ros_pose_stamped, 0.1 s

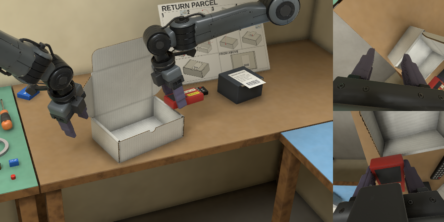R 119 -105 132, -15 -25 -96, 97 -20 -10, 57. L 164 220 159, 18 -33 -93, 34 -86 38, 55. Base. Camera -847 821 917, 63 -58 -53, -67 -74 2
right_pose: {position: {x: 0.1187, y: -0.1050, z: 0.1317}, orientation: {x: 0.762, y: 0.630, z: -0.138, w: 0.050}}
right_gripper: {position: 0.0572}
left_pose: {position: {x: 0.1637, y: 0.2197, z: 0.1592}, orientation: {x: 0.963, y: 0.190, z: 0.056, w: 0.184}}
left_gripper: {position: 0.0554}
base: {forward: 0.0000, left: 0.0000, turn_left: 0.000}

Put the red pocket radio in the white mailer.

right_pose: {position: {x: 0.1573, y: -0.0542, z: 0.1218}, orientation: {x: 0.749, y: 0.649, z: -0.109, w: 0.081}}
right_gripper: {position: 0.0473}
left_pose: {position: {x: 0.1637, y: 0.2196, z: 0.1592}, orientation: {x: 0.963, y: 0.190, z: 0.056, w: 0.184}}
